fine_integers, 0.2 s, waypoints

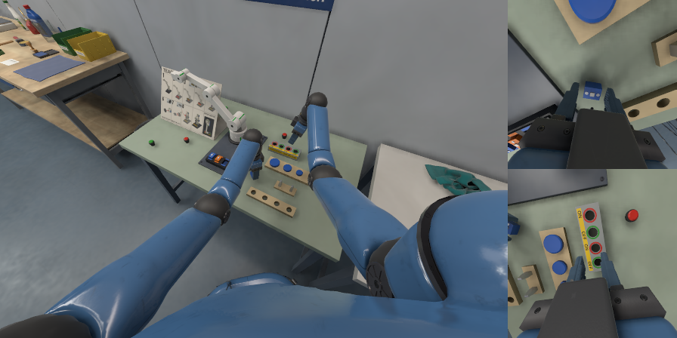R 703 -324 897, 16 20 -97, 78 -63 0, 31. L 602 -107 808, 0 0 -100, -98 -18 0, 48. Base. Camera 103 -14 1507, 59 -11 -80, -19 -98 0
70264,-32403,89652,-27136,-13013,-3545,3074,60156,-10726,80771,24111,-20095,-5,4841,0,0,0

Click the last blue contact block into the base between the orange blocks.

70264,-32405,89659,-27136,-13013,-3547,3074,60184,-10728,80810,24110,-20100,12,841,-19,-3,-2
